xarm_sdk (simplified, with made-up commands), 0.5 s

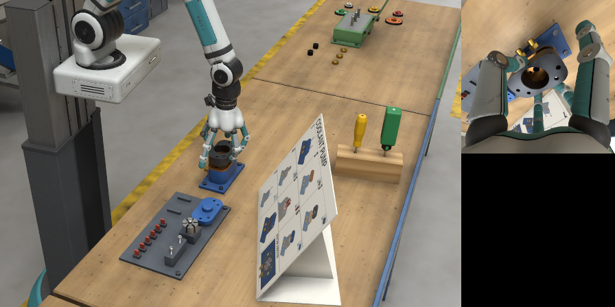R 462 -63 92, 0 -1 -100, 99 -13 0, 58, tips 0 -39 146, 89 -29 145, 21 29 146, -21 29 146, -89 -29 145. Base. Camera 853 -1444 1020, -22 81 -55, 96 28 3
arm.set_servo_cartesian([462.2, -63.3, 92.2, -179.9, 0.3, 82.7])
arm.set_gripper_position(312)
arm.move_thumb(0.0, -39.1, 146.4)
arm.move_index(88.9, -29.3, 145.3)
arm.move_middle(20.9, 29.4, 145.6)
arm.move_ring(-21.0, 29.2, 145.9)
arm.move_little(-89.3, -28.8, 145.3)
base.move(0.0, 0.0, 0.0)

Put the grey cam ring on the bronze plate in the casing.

arm.set_servo_cartesian([462.4, -62.8, 82.8, -179.9, 0.3, 82.7])
arm.set_gripper_position(232)
arm.move_thumb(0.0, -9.2, 132.6)
arm.move_index(88.7, -29.3, 145.4)
arm.move_middle(20.9, 6.4, 136.6)
arm.move_ring(-19.7, 5.4, 136.9)
arm.move_little(-89.0, -28.6, 145.5)
